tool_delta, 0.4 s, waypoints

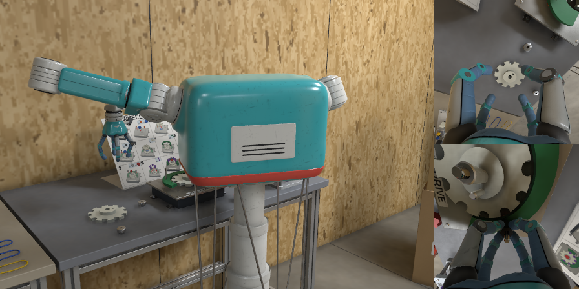R -75 549 1752, 0 100 0, -1 0 100, 14, tips 0 -14 122, 14 0 122, 0 14 122, -14 0 122. L -356 453 1576, 0 100 -1, 94 1 33, 66, tips 0 40 123, 39 0 123, 0 -39 123, -40 0 123. Base. Camera 1494, 0 25 97, 100 0 0

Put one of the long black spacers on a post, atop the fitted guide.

R500500501500500501509t500495500i505500500m500504500r495500500 L499500500500500500501t500500500i500500500m500501500r500500500 B500500500
